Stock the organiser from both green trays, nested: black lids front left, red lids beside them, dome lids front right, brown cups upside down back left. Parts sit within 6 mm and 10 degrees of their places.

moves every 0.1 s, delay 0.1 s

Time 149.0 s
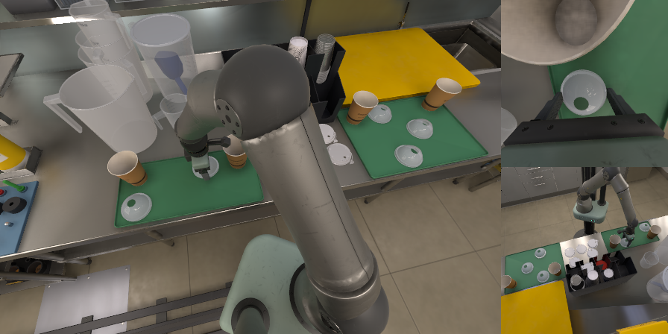C561 R461667346498600509519509402083e504542296 E520560

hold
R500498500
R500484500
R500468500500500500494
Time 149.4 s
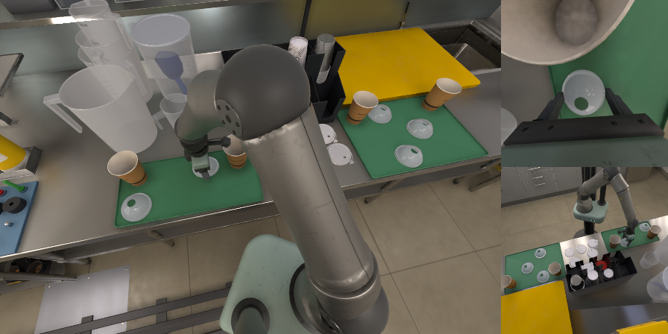C561 R461667346498600509519509402079e504542295 E520560

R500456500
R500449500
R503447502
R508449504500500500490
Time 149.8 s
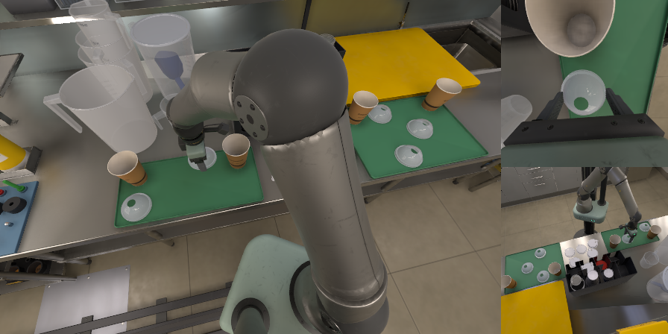C561 R461649346498600509519509402081e510534288 E520560

R517457509500501500490
R526466513500500500490
R537480519
R544490522500500499495
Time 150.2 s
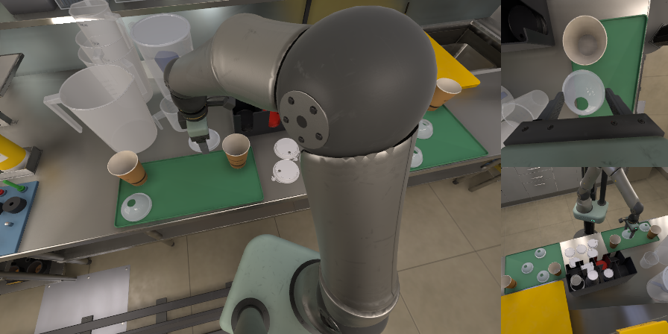C561 R468629350498600509519509402078e519528282 E520560

R548496524
R549498524500500500500
R549499525
R548499525
